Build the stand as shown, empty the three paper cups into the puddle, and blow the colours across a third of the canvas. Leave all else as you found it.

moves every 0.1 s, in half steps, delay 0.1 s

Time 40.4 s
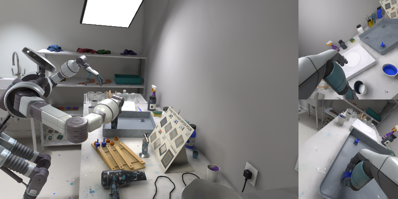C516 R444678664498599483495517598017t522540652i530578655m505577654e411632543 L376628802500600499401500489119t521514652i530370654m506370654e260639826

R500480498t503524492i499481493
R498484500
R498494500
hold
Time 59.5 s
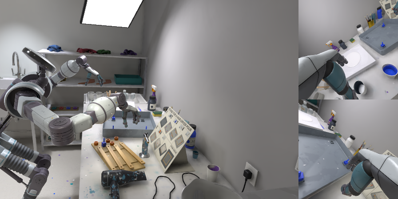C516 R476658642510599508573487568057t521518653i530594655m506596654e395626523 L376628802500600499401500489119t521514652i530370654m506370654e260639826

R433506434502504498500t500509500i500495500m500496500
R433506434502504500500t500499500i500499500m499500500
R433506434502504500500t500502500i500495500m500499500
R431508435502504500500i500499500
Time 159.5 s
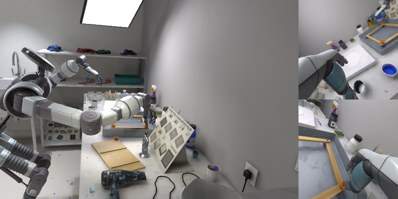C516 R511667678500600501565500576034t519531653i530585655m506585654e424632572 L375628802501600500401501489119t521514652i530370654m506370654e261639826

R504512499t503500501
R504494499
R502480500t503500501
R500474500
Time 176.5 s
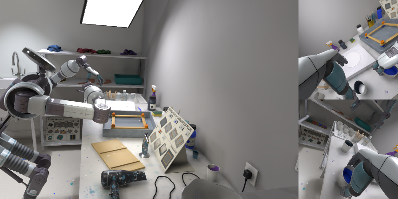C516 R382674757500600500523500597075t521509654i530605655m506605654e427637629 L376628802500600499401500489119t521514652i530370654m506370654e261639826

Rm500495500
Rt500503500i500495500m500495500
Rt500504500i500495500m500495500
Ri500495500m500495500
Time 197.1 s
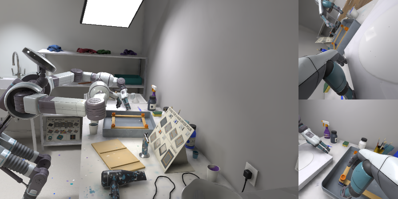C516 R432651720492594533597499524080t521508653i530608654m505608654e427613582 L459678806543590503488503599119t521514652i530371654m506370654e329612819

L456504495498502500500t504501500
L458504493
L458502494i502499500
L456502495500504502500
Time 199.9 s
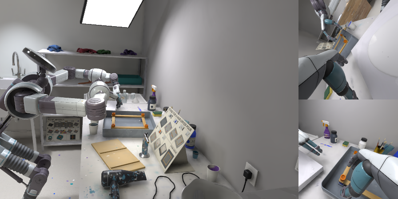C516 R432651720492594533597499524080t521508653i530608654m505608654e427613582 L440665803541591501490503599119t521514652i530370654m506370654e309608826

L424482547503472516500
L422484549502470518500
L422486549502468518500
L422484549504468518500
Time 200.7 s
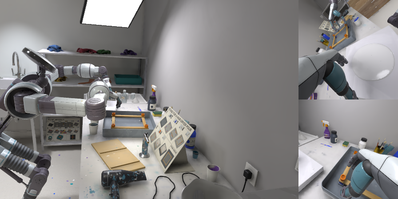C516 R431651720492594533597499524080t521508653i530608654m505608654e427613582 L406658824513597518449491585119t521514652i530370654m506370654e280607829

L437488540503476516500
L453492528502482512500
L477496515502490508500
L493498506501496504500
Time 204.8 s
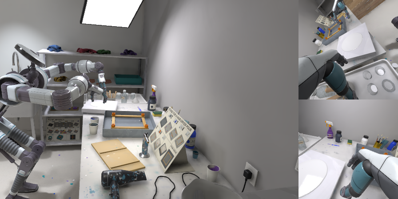C516 R398651751500594534600499504080t521508653i530608654m505608654e366613616 L383655868504598521453483587119t521514652i530370654m506370654e263609890

Rt500486500i494515500m501462477
Rt500482499i493514499m503451450
Rt500484498i494513498m503465447
hold
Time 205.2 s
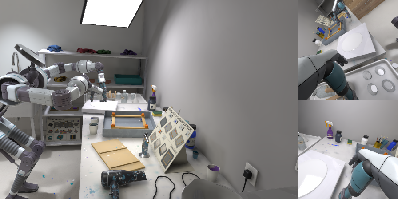C516 R398651751500594534600499504080t521492653i524623654m507562619e366613616 L383655868504598521453483587119t521514652i530370654m506370654e263609890

hold
Rm500499495
hold
hold
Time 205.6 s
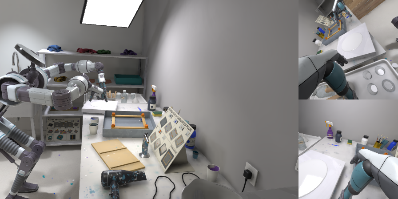C516 R398651751500594534600499504086t521486652i521629653m508555594e366613616 L383655868504598521453483587119t521514652i530370654m506370654e263609890

Lt508495502i500496499m500499500
Lt546467501i502482492m500489498
Lt572430484i504470484m500472494
Lt564399459i506463475m500451479
Lt516391442i506469474m501454475
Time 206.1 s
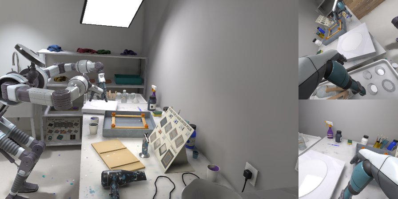C516 R398651751500594534600499504086t521486652i521629653m508554593e366613616 L383655868504598521453483587101t581471648i533348643m506350651e263609890

Lt481420452m501476485
Li502492491m500489490
Lt485488494i500497496m500495494
Lt493496499
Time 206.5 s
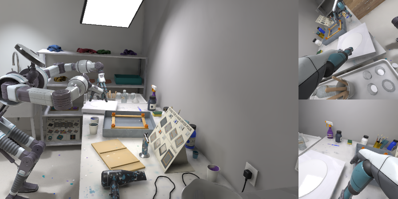C516 R398651751500594534600499504086t521486652i521629653m508554593e366613616 L383655867504598521453483587036t580377594i538324621m506315631e263609890

hold
hold
hold
R494536520 L494536509t499499499
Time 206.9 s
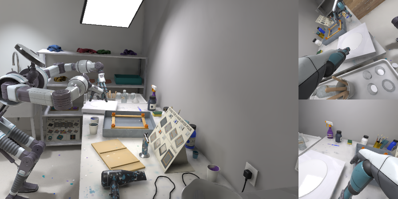C516 R398651751500594534600499504086t521486652i521629653m508554593e366613616 L383655868504598521453483587036t573373593i537323620m506310625e263609890

R487572537 L490572519
R487594537500502500500e515548532 L489590525498500500500
R493588524e507542523 L492582520
R496556509 L492550510
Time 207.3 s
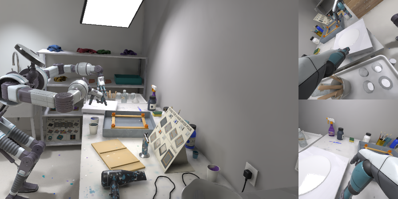C516 R396664756500594534600499503086t521486652i521629653m508554593e368620621 L382667871504598520453484587035t573372592i537323619m506310625e260612890

R498518500 L496514501
hold
R500500500
hold
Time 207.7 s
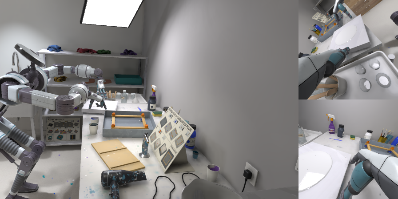C516 R396671757500594534600499503086t521486652i521629653m508554593e368624622 L381674872504598520453484587035t573372592i537323619m506310625e259613890

hold
hold
R502500500
hold
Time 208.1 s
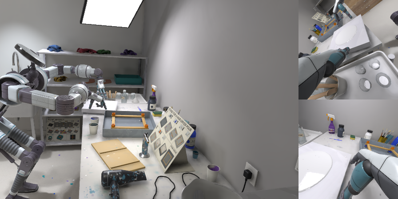C516 R396671757500594534600499503086t521486652i521629653m508554593e368624622 L381674872504598520453484587035t573372592i537323619m506310625e259613890

hold
hold
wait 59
R500518498 L500520500
R499538496 L502540498500498500500
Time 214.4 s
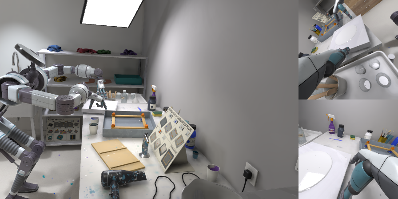C516 R396672757500594534600499503086t521486652i521629653m508554593e368625622 L381675872504598520453484587035t573372592i537323619m506310625e259613890

R500552498498500500500e499526496 L502554498
R500554500e500524500 L502554498
R499546504e499526506 L499546494
R498532509e500522510 L500532490
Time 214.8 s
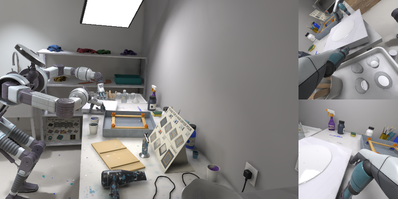C516 R396682757500594533600499503086t521486652i521629653m508554593e368630622 L381685871503598520452484586035t573372592i537323619m506310625e260615890

R499516513e504508509 L499516486
R499506516504500499500 L501506484
R501502514516500499500 L499502486i501499499
R500502510531500500500t503501500 L500502490i502497497m501500501
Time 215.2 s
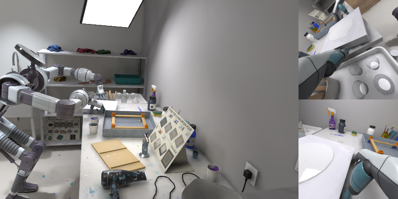C516 R396685760500593537600499503086t517485651i519629652m508554593e368634623 L381688869504598520452485586033t573372592i535326623m505311626e260615890

R499504506537500500500t505502501i503500500 L500500490500502502500i503496495
R499506506539500500500t506502501i504500500e467558452
R498508509540500498500t507502502i505501501 L502502491i504495494m502499498
R498508509540500498500t508503502 Li504494493m503500500
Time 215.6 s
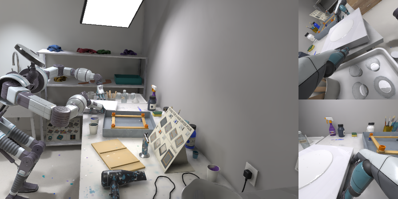C516 R396685761499580560600499502087t518484651i519629652m508554593e361645613 L381688868504598519451485586032t573372592i535327624m505311627e260615890

R497510507540500498500t508504502i505501501e457572462 Lm503500499
R499508506540500498500t508504502i505499501e456570466 L501504494500504502500i505493492m503498498
R499504504536500498500 L501512494490504502500i505492491m503498497
R498502502530502498500 L500522492480504502500i504492491
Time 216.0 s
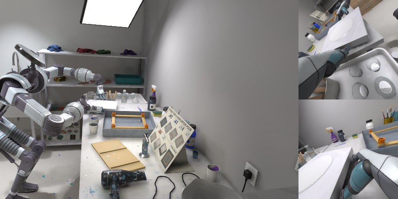C516 R396686762498561579600499503085t523487652i523630653m508554593e352659605 L381689867504599516452488587034t573372592i538325622m506310625e260615890

R498498502524502499500t504502501i501499500 L500530492470502502500i503492490
R498498502516500499500 L499534488465502501500
Rt502500500 L501534485463502500500i502493491m501501502
R498496502504500499500t501499500i500497501 L503530483465502499500
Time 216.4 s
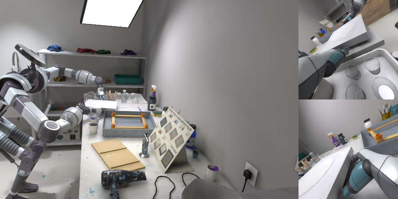C516 R396686762499551586600498502083t524489653i523630652m508554593e348666603 L381696865504600492452509587036t573372592i539322619m508308623e262616890

R499488504506500499500t500499500i500495502 L503510485473502499500i502494492m500502503
R498480502508500500500t500499500i500494502 L501492487485502499500i502494492
R498482500t500499500i501493502 L499486494494502499500i501496494
Rt500499500i501494502 Li500497495m499501500
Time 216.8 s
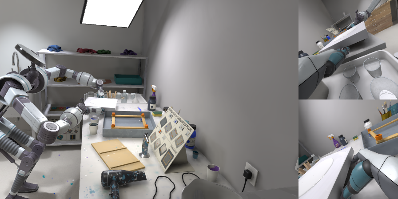C516 R396683762499548588600498502083t523487652i522625654m508554593e347667603 L381697862504598479452520585037t573372592i540318614m508310626e264617890

Ri501495501 Li500498497m499500500
Rt499500500i501496501 Li499499499
Li499500500
Ri500497501 L502496498
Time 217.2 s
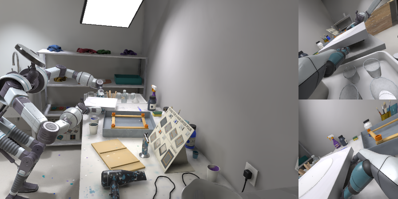C516 R396683762500548588600498501081t522486652i522621655m508554593e347667602 L381697863504598479452521585037t573372592i538318614m507310626e264617890

Li500501500
R500494502 L500492498i501500500
R500478500500498500500e510478498 L500472500504500499500i501501501
R500454500e518458496 L500448500508498498500
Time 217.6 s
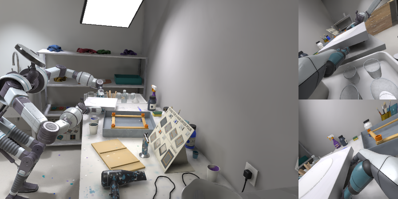C516 R396681762499547588600499502081t521486652i521619655m508554593e347666602 L381695863504598480452520586035t573372592i537322619m507310626e264617890

R500428500500498500500i502499500 L500424498i501500499
R500416500i502500500 L500412498
R507410492498498500500t502501500e523432491 L506408489
R518414480498496500500e514426481 L515414476i501499498
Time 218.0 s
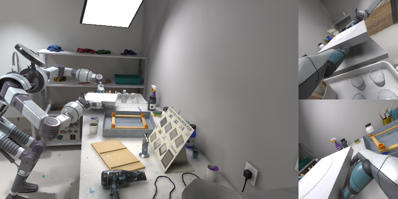C516 R396667762499547588600499502080t521486652i522619655m508554593e350658602 L381681862505598482452518586034t573372592i537325621m507310626e261616890

R537438453t502500500e496430460 L533436450500498500500
R557468429e478440445 L548464427i501498498
R566488417500496500500t501499500e467450439 L558484414500498500500
R568494416e466452444 L561492412e559484490
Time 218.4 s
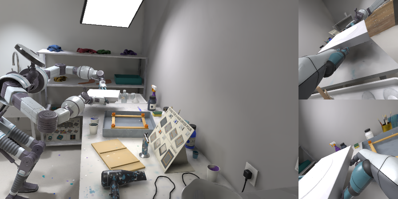C516 R405657751497548588600499504080t522487652i522619655m508554593e350645594 L389670851505598483451517585033t573372592i537326622m507310626e265612889

R566498417t501499499e469450451 L559498412i501497497
R566498417500498498500 L558500414498498498500i501496496
R566498417 L559496412i501495495
R566498417498498500500t501500500 L559496412499498496500i501495494
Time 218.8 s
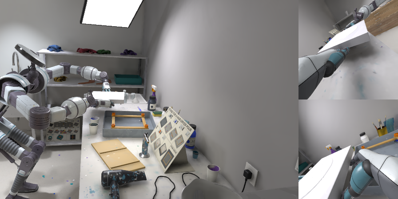C516 R420656733496547588600498506080t522487651i523619655m508554593e343634583 L402670833504598483449517584034t573372592i538325621m507310626e279608886

R562500424498496500500t501501500e485430479 L556496417499498496500i501495494
R559498428t502502500e489440486 L551496424i501495494
R557496431t502503500i500499500e487484486 L552496426498498498500i501495494
R559500428t503504501e485536489 L553498423
